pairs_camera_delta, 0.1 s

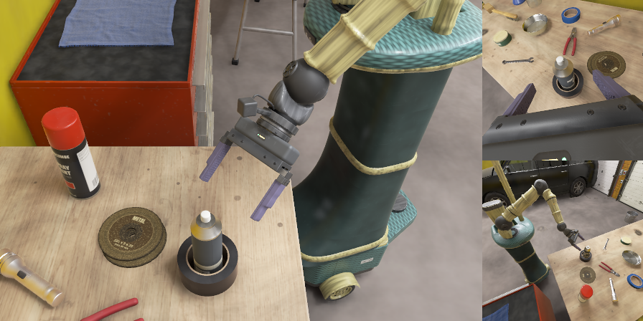R -16 55 738, -55 83 6, -72 -51 47, 110. Camera 749, 2 -69 -72

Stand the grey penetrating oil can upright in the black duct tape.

done
